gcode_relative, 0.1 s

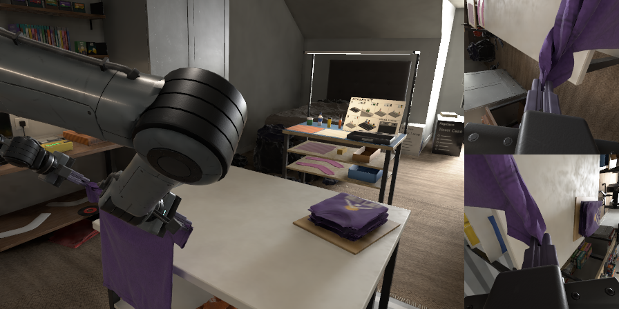R 445 -258 187, 76 0 -65, 65 0 76, 4. L 445 197 187, 77 0 -64, -64 0 -77, 3. Base. Camera -56 -773 577, 77 57 -29, 60 -80 1

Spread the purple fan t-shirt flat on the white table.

T1 G91 G1 X0.0 Y0.0 Z0.0 A0.0 B0.0 C0.0 S0.0
T2 G91 G1 X0.0 Y0.0 Z0.0 A0.0 B0.0 C0.0 S0.0
M100 (base) 24.3 0.0 0.0
